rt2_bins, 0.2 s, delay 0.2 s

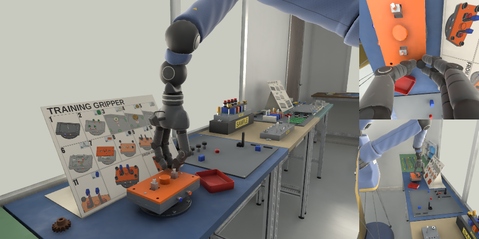R 617 107 79, 4 0 -100, 99 -13 4, 10, tips 0 -17 176, 15 16 178, -15 16 178. Base. Camera 185 646 342, 59 -79 -19, -80 -60 -1

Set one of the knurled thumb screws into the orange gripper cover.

0 129 128 128 128 128 52 255 128 128 128 128 128 128 128 128 128 128 128 128
